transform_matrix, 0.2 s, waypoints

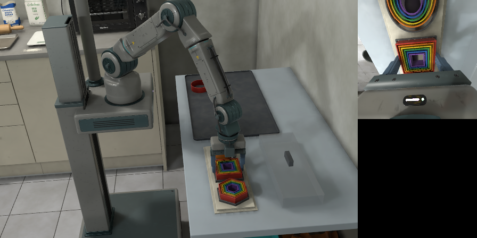R 426 -384 35, -1 0 -100, 100 0 -1, 85. Base. Camera 255 -1524 949, 1 85 -52, 100 -5 -6
matrix: 0.003 1.000 -0.008 0.426 1.000 -0.003 -0.003 -0.384 -0.003 -0.008 -1.000 0.035; gripper: 0.085
base: 0.000 0.000 0.000

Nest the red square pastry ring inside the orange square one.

matrix: 0.004 1.000 -0.006 0.426 1.000 -0.004 -0.003 -0.384 -0.003 -0.006 -1.000 0.035; gripper: 0.100
